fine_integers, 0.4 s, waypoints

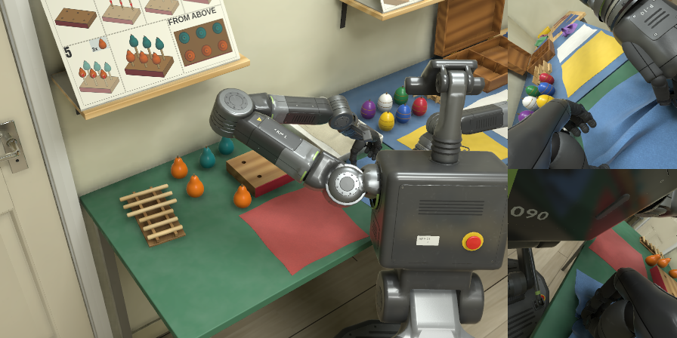R 246 29 18, -4 7 -100, -55 83 8, 0, tips 14 38 122, 21 43 123, 4 47 125, -13 47 121, -27 49 109. L 382 124 47, 1 -1 -100, -56 83 -1, 55, tips 15 -12 124, 21 -82 125, 4 -82 125, -12 -83 122, -28 -85 109. Base. Camera -971 414 1083, 78 2 -62, 2 -100 0
24648,2855,1818,9046,-29847,-1192,0,1370,3769,12206,2069,4318,12296,382,4696,12482,-1280,4684,12117,-2713,4895,10930,38224,12434,4717,-9106,30023,-180,5503,1510,-1180,12408,2142,-8183,12498,394,-8183,12525,-1243,-8289,12158,-2801,-8535,10947,0,0,0

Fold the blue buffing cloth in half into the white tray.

24726,2970,2575,9066,-29894,-787,0,1933,6816,10579,1872,2759,11399,526,3615,11852,-1277,4750,12205,-2704,4891,10930,38219,12464,4708,-9099,30052,-249,5464,1521,-1147,12409,2138,-8203,12499,398,-8199,12526,-1240,-8309,12160,-2788,-8533,10948,21,-5,-1
